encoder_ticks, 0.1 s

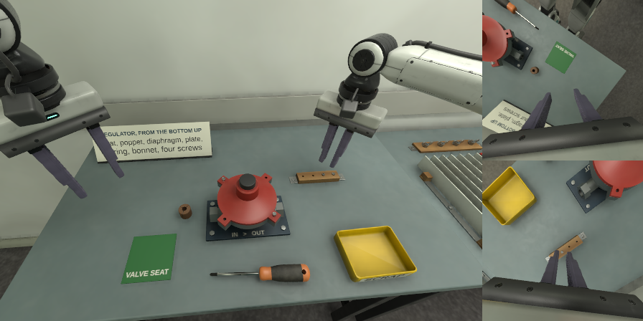R joints 91 38 -90 80 91 -91 82, 542 -231 91, -1 0 -100, 64 77 0, 19. L joints 117 59 -104 114 -74 93 -81, 403 267 178, 0 0 -100, -70 71 0, 57. Torso joints 369. Base. Head 0 46. Camera 151 0 489, 70 0 -72, 0 -100 0
3080,2479,1025,2955,3081,1013,2979,19,3376,2718,859,3346,1204,3101,1122,57,369,0,0,2048,2048,2570

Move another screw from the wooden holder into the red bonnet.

3033,2478,1009,2933,3050,1069,2963,19,3373,2719,857,3347,1201,3097,1122,57,372,0,0,2048,2046,2569
